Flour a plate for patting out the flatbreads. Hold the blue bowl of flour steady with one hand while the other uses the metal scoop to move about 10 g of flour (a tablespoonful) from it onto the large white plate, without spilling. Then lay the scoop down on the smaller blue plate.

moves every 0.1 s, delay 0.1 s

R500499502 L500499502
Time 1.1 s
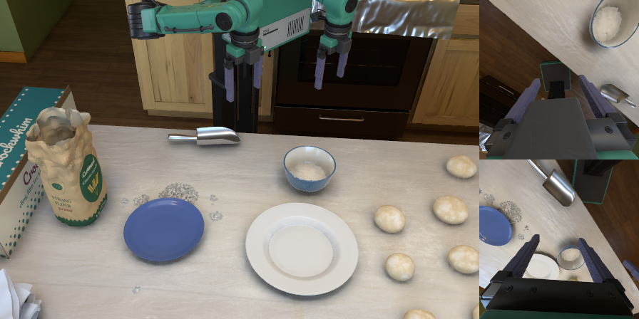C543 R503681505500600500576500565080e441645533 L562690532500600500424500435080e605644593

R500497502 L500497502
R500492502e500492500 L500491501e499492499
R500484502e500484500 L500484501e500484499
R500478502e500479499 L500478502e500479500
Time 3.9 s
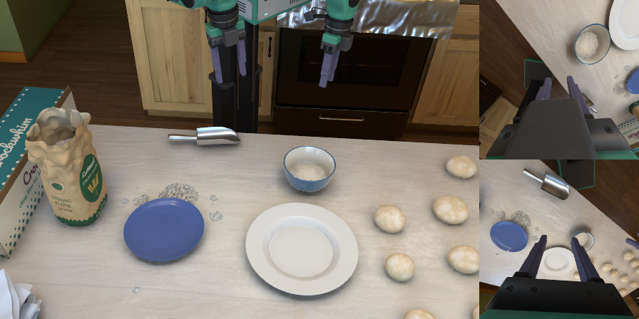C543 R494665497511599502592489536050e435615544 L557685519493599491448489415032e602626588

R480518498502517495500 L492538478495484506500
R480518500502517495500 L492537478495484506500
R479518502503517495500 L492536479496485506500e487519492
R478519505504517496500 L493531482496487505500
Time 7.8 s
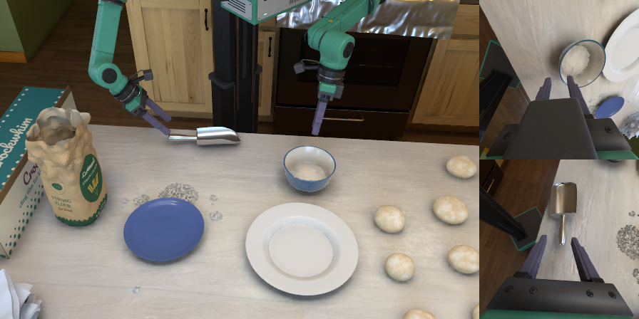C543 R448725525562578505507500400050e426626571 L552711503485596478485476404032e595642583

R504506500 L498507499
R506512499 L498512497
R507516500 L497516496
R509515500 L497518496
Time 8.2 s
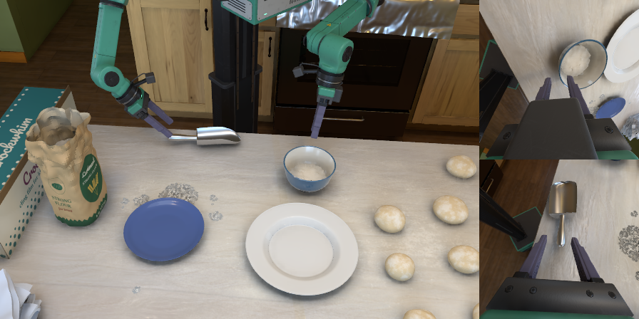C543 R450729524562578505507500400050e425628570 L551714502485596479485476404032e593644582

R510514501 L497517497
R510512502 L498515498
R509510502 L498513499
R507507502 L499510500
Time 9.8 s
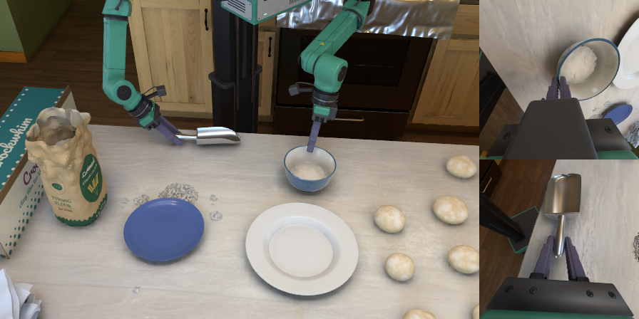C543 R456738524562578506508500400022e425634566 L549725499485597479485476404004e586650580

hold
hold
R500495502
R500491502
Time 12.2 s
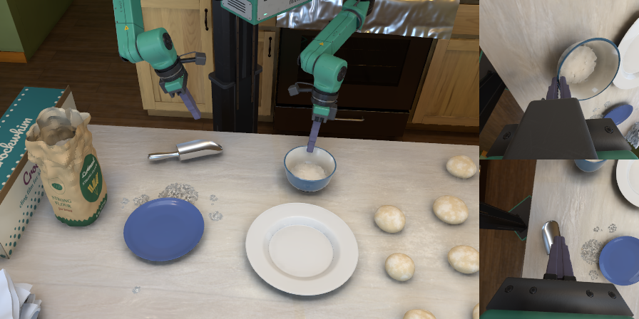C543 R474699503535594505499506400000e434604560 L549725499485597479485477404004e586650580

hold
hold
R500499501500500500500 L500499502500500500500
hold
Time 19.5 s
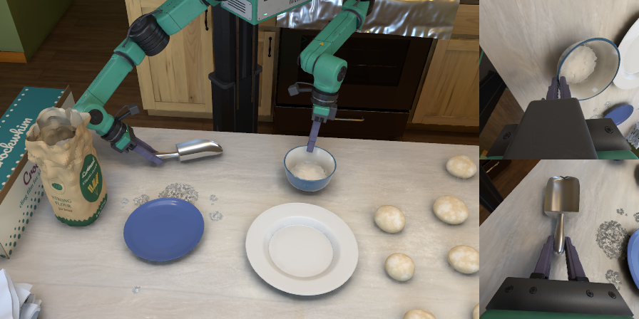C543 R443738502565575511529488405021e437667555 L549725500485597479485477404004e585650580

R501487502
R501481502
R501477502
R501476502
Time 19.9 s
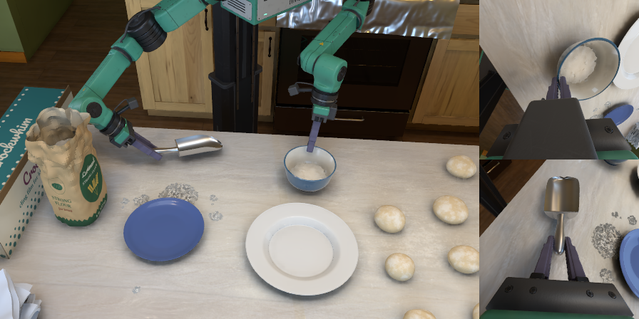C543 R443731502565575511529488405021e435665557 L549725500485597479485477404004e585650580

R501479502
R501485501
R500491501
hold
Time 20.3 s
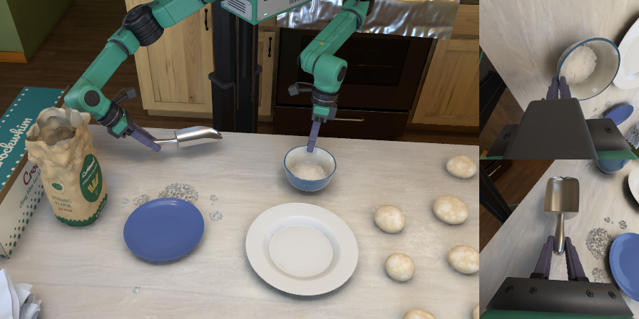C543 R443724502565575511529488405021e433662560 L549725500485597479485477404004e585650580

hold
hold
R506494500499501502500
R513489498499502504500
R521481497500503507500
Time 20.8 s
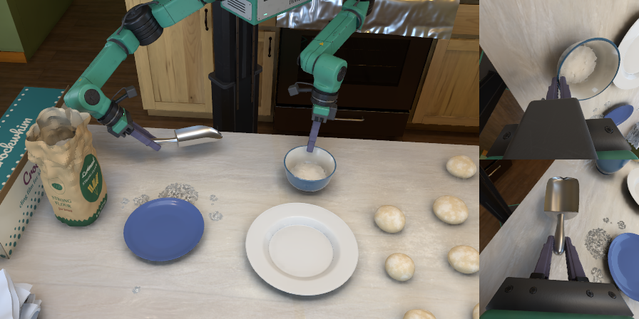C543 R444723502564576510529488405021e433662561 L549725500485597480485477404004e585650580

R527474494500504509500
R531470493499504510500
R532467493499504510500
R531465493500505510500
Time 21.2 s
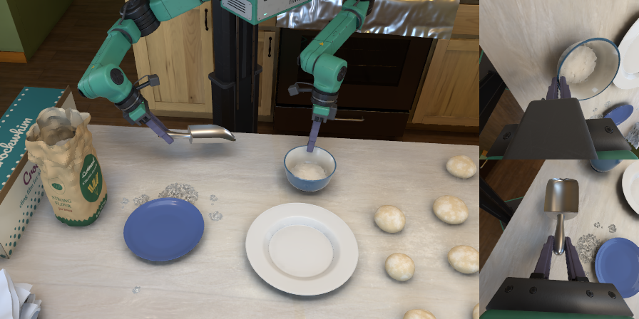C543 R455713499552585506525491404021e430658567 L549725500485597479485477404004e585650580

R531465493500505510500
R533466493501505511500
R534468493501505511500
R535472492501505512500
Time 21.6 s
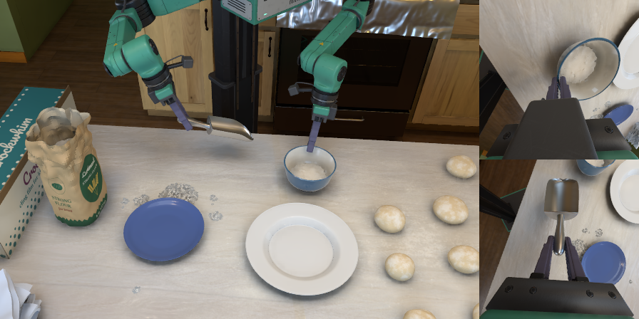C543 R469698495537593502519495402021e428651563 L549725500485597479485477404004e585650580

R537475491501506513500e508485459
R538477491501507514500
R539478492501507514500
R540480492501507514500
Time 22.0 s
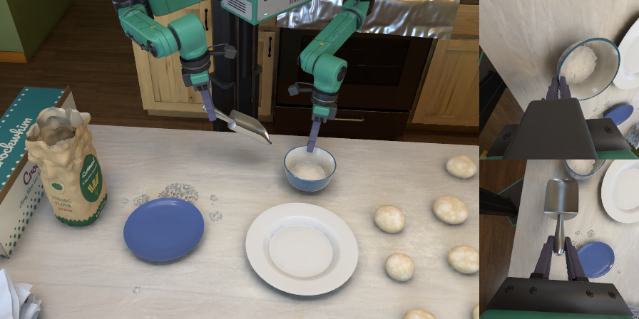C543 R485687491516599501511499401021e432643545 L549725500485597480485477404004e585650580

R540482492501508514500
R541485492501508513500
R541487492501507513500
R538490493502507513500e553475467
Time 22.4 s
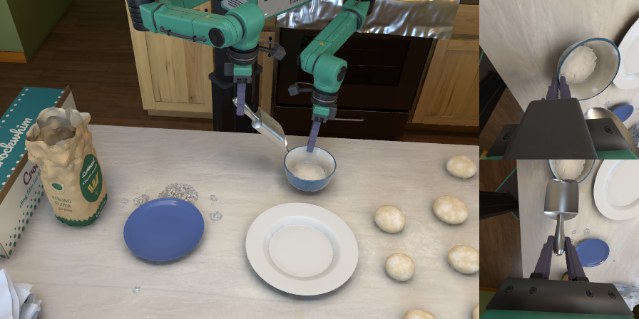C543 R503680487494600503499503400021e447632524 L549725500485597480485477404004e586650580

R535492494501507512500
R527493496500505509500
R517496499500503506500
R507497500
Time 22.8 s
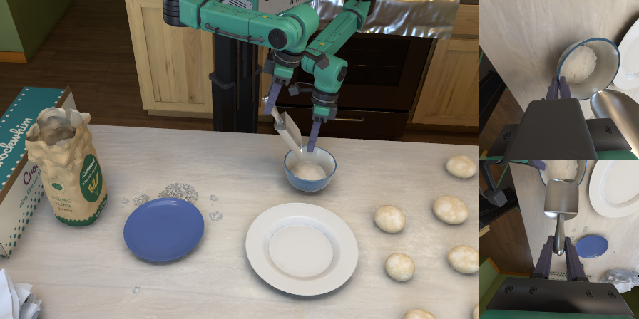C543 R518677483476597507488504401021e469623513 L549725499485597479485477404004e586650580

R501498501500500500500
R499499502
hold
R501501502
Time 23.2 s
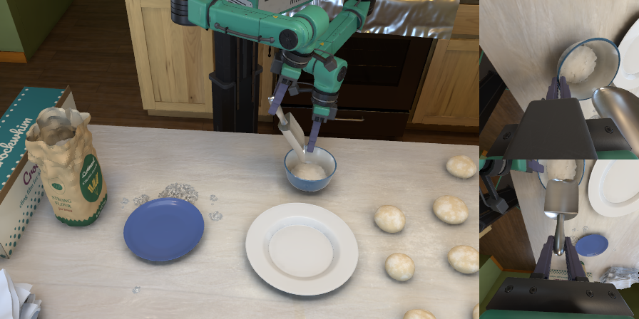C543 R520676483474596508487504401021e472622512 L549725499485597479485477404004e585650580

R501510502
R501521502
R501531502499500499500
R500535502
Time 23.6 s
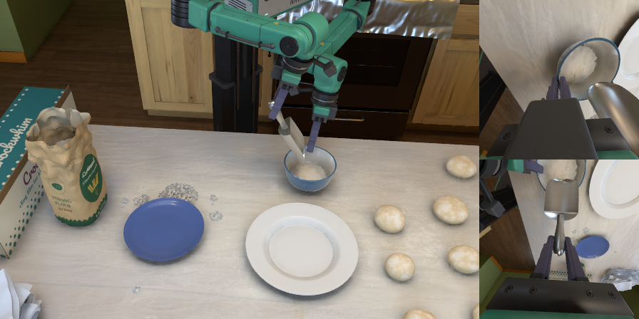C543 R521682483474596508487504401021e472624512 L549725499485597479485477404004e585650580

R500529502
R501520502500500499500
R501515502500500497500
R499513502499500495500
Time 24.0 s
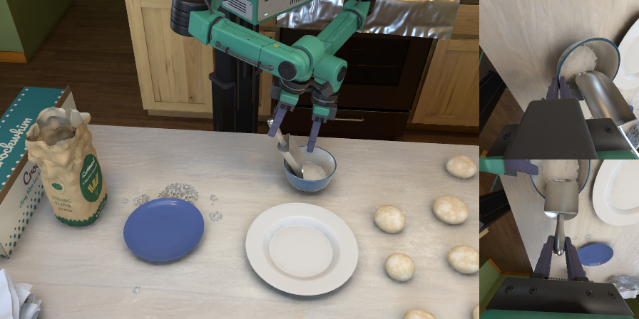C543 R521695483475596507487504401021e472628511 L549725499485597479485477404004e585649580

R498512502499500491500
R498512502499500488500
R498513502499500487500
R499513502499500486500
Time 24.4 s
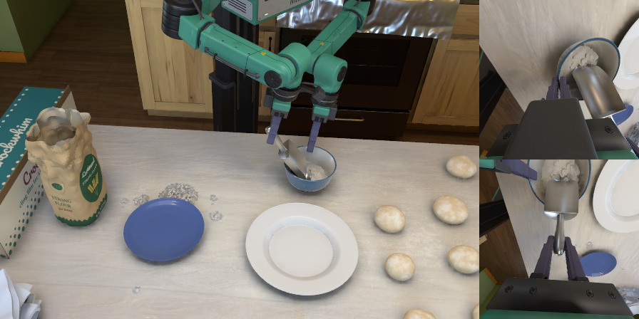C543 R520701483487599506487504401021e465631513 L549725499485597479485477404004e585650580

R501513502499500486500
R501513502499500487500
R502512502499499486500
R501511502499500486500
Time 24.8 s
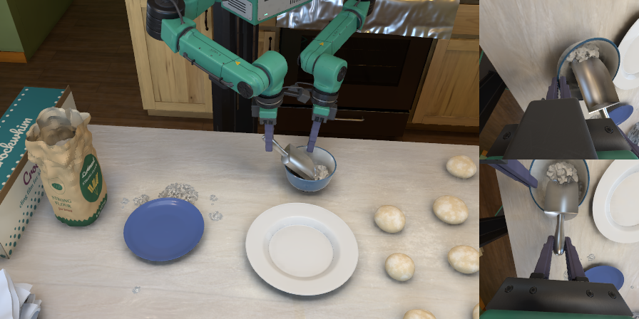C543 R520707483508600505488506401021e455634518 L549725499485597479485477404004e585650580

R499509502499500486500
R497507502499500486500
R494504502499500487500
R490503502499500488500
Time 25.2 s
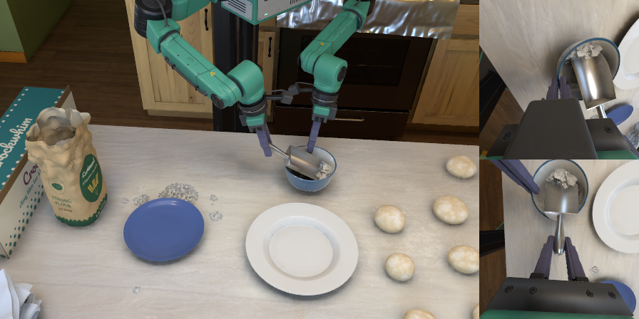C543 R520712484530595504490507401021e447636525 L549725499485597479485477404004e585650580

R488503502499500488500
R487504503499500487500
R488506503499500485500
R489507503499500484500
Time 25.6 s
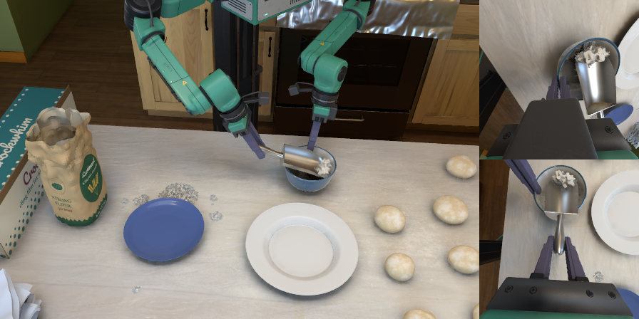C543 R515714484548587503492508401021e439637532 L549725499485597479485477404004e586650580

R491506502498500483500
R493503502498501483500
R495500502498501486500
R498498501498500490500
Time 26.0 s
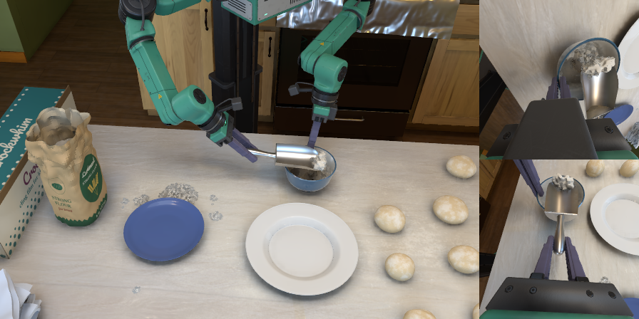C543 R511717484569572501493508401021e435638538 L549725499485597479485477404004e586650580

R499498501499500494500
hold
hold
hold
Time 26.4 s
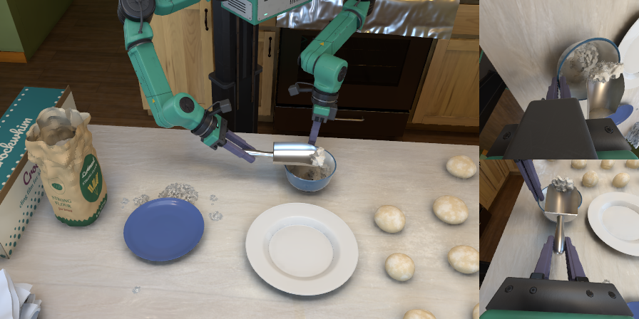C543 R510717484576565500494508400021e435639539 L549725499485597480485477404004e586650580

hold
hold
hold
R501498502
hold
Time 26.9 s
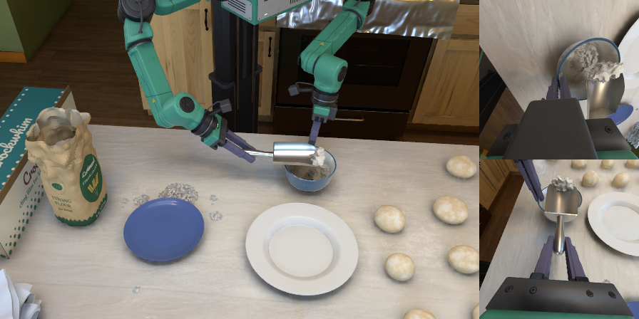C543 R510717484576565500494508400021e435639539 L549725499485597480485477404004e586650580

R500498502
hold
R500498501
R500498499499501499500
R500498495499503498500e501497498
R500498491499504497500e503497495
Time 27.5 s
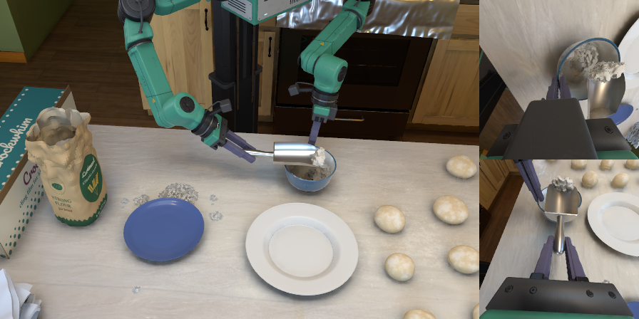C543 R510717484576565500493507400021e435639539 L549725499485597480485477404004e586650580

R500498487498506496500e503498494
R499497482498508496500e504498493
R498498478499509497500
R498499476500509498500
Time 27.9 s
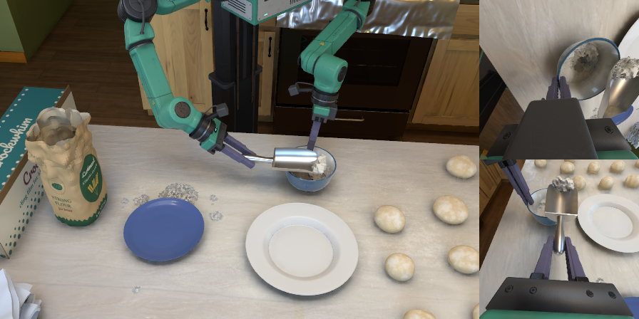C543 R510716477579561491485506401021e436637537 L549725499485597480485477404004e586650580

R498500476500510499500
R498501477500510500500
R498504477500509501500
R498506478501509501500
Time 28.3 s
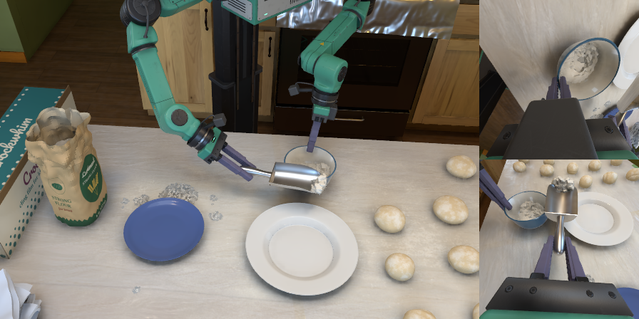C543 R509717466578560480470507405021e439638533 L549725499485597480485477404004e586650580

R497507478502509502500
R497507479502508503500
R497506480502508503500
R498503484502507503500
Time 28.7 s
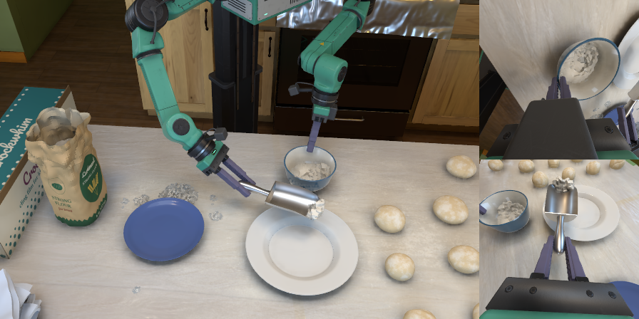C543 R508721455572563473458509410021e443639528 L549725499485597480485477404004e586650580

R498501488502506503500
R499499492501504502500
R499498495500502501500e504503498
R500498498500501500500e503504499
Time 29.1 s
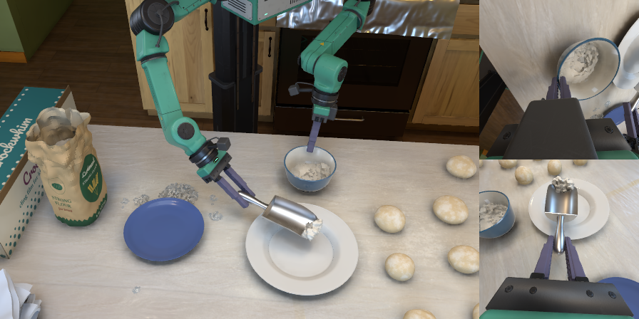C543 R507723449567567468450509414021e446639525 L549725499485597480485477404004e586650580

hold
hold
hold
R502495504502502500500
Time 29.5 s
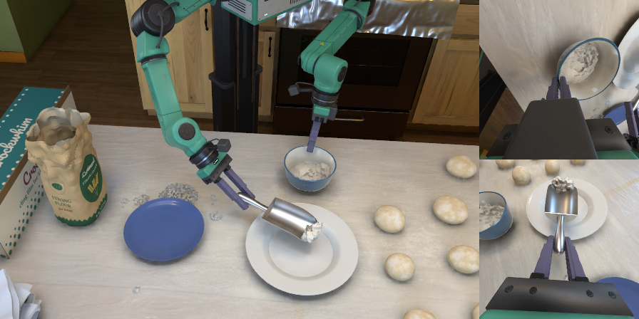C543 R507723448566568468449510415021e447640525 L549725499485597480485477404004e586650580

R504492507504504501500
R508488510508506502500
R510484513511509502500
R511483513513511502500
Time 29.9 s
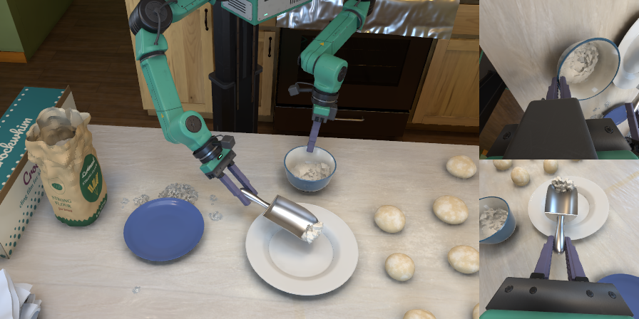C543 R509720450563571469444514419021e445639526 L549725499485597479485477404004e586650580

R512482512514511501500
R512482510515511501500
R512483509515511501500
R512484507514511501500
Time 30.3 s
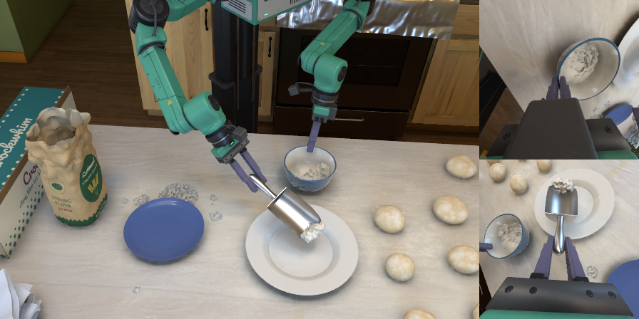C543 R514713454555579475430527434021e445638527 L549725499485597479485477404004e586650580

R512484506514511500500
R511484505514511499500
R511484503514512498500
R511485502514511497500
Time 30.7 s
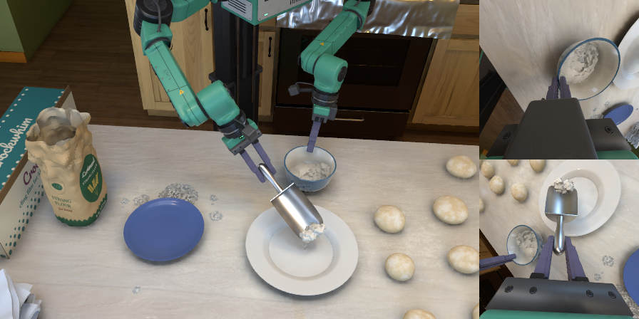C543 R519707456551585484420539454021e448636523 L549725499485597479485477404004e586650580

R510486501514511497500
R509487500513511496500
R508488499513511495500
R507489499513511495500
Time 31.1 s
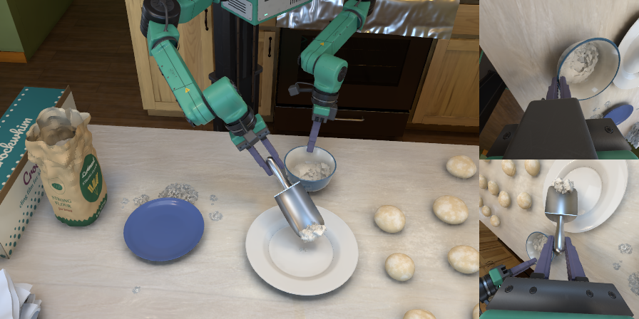C543 R523701456552585494416550479021e453636520 L549725499485597480485477404004e586650580

R506489498513511495500
R505490497512511494500
R504491497512511493500
R502493498512511492500
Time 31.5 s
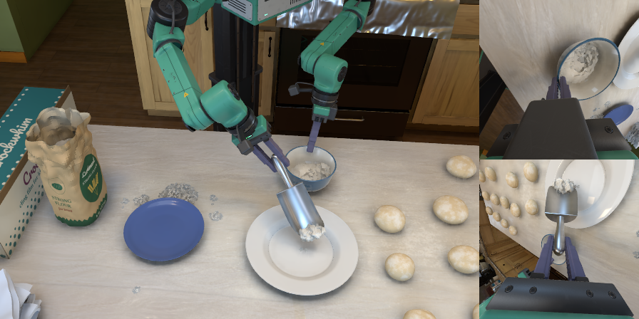C543 R526697454559581502419559504021e457636517 L549725499485597480485477404004e586650580

R502493497511511491500
R500494497511511491500
R499495498511511491500
R499496499510511490500
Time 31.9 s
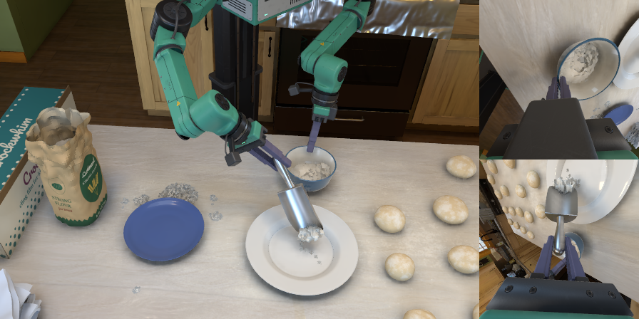C543 R527695452569572506430565529021e459638516 L549725499485597480485477404004e586650580

R498497499509511489500
R497499500509511489500
R496500500509511489500
R496500501508511488500
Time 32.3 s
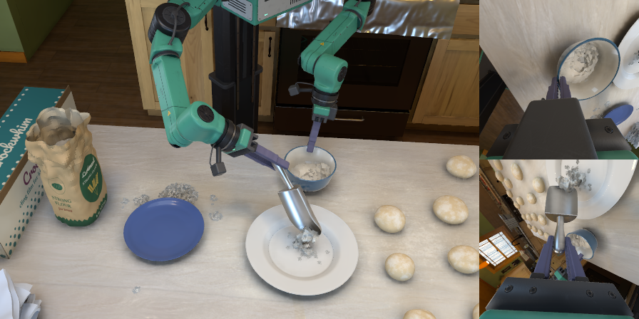C543 R526695451581559504447569550021e457641517 L549725499485597480485477404004e586650580

R496502503507511487500
R495503503507511487500
R496504504507510487500
R497505506506510486500
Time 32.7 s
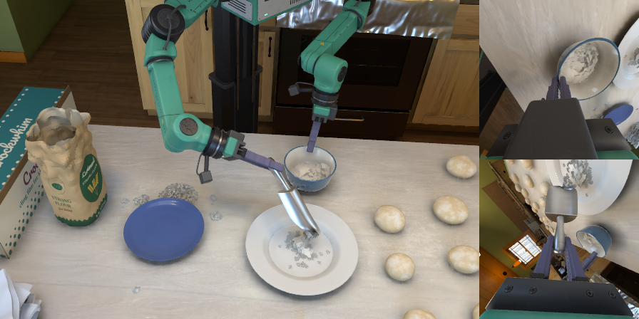C543 R524696451591542496471569566021e453643520 L549725499485597479485477404004e586650580

R497505507504511486500
R496506507504511486500
R497507508504511486500
R498508509503510486500
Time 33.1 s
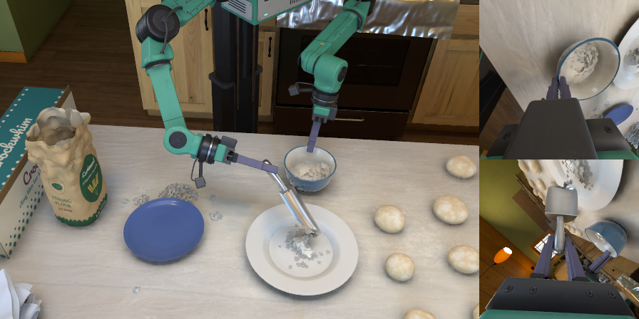C543 R522699453596523483497567574021e449644523 L549725499485597479485477404004e586650580

R498508509502509488500
R499506507501507491500
R500503505501505494500
hold
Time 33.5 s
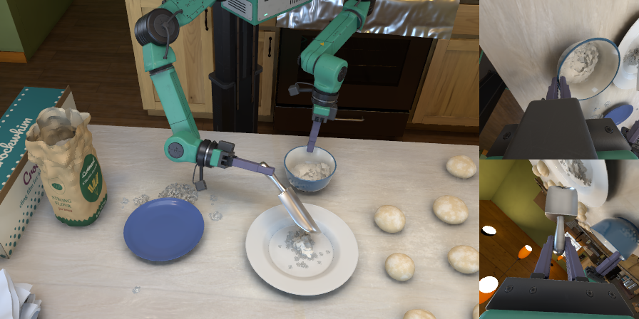C543 R521703456595506470519563575021e449646524 L549725499485597479485477404004e586650580

R500499502500501499500
hold
hold
hold
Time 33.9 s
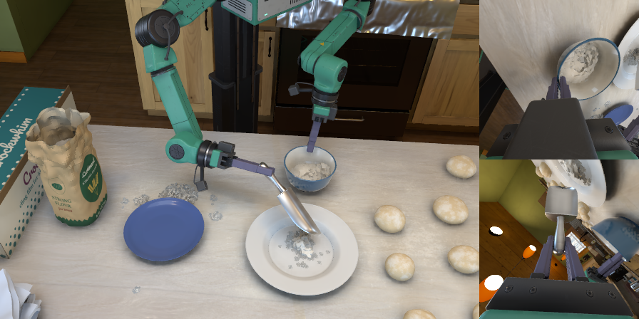C543 R521704456595504468523562575021e449646524 L549725499485597479485477404004e586650580

hold
R499496502499499502500 L500499502499500500528
R496493503499499506500
R493489504498498510500
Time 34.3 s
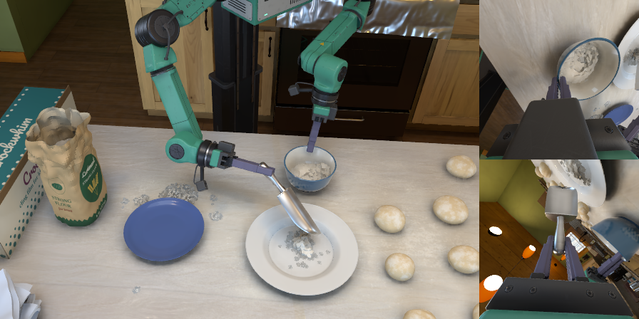C543 R521704456595506468521562575021e448646524 L549725499485597479485477404004e586650580

R490486505497497513500
R487483506497497516500
R485481507497497517500
R485482507496497517500
